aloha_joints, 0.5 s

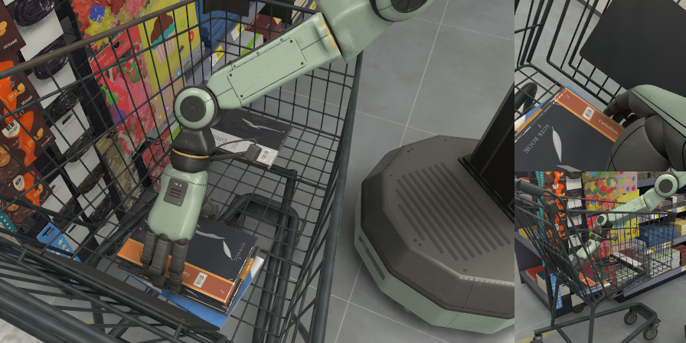R joints 7 50 15 43 -50 -77, 768 34 534, -1 5 -100, 69 72 3, 115, tips 19 -23 142, 27 134 144, 6 134 144, -17 132 142. Torso joints 458. Camera 793 431 1227, -22 -59 -78, -94 35 0
[0.130, 0.868, 0.255, 0.759, -0.870, -1.349, 1.00, 0.019, -0.023, 0.142, 0.027, 0.134, 0.144, 0.006, 0.134, 0.144, -0.017, 0.132, 0.142, 0.458]

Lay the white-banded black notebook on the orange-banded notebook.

[0.129, 0.882, 0.224, 0.764, -0.860, -1.360, 1.00, 0.019, -0.025, 0.140, 0.027, 0.138, 0.142, 0.006, 0.137, 0.142, -0.017, 0.139, 0.138, 0.458]
